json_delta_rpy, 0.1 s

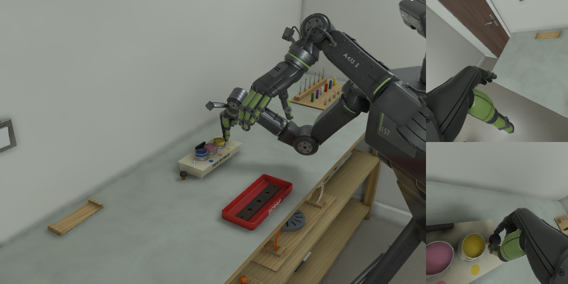R 379 -622 72, 0 0 -100, -10 -99 0, 10, tips 15 30 124, 15 66 125, 7 44 65, -10 41 58, -21 41 52. L 534 44 451, 0 0 -100, -100 0 0, 96, tips 15 12 123, 21 -106 124, 4 -106 125, -13 -107 122, -28 -104 102. Base. Camera 965 909 885, -29 -84 -46, -95 33 0

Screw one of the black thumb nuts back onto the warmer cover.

{"right": {"position": {"x": 0.2, "y": -0.4, "z": 0.3}, "rotation": {"roll": -0.2, "pitch": 0.2, "yaw": -3.0}, "grip": 0.13, "thumb": {"thumb_x": 0.0, "thumb_y": -1.1, "thumb_z": 0.0}, "index": {"index_x": 0.2, "index_y": 1.0, "index_z": 0.1}}}
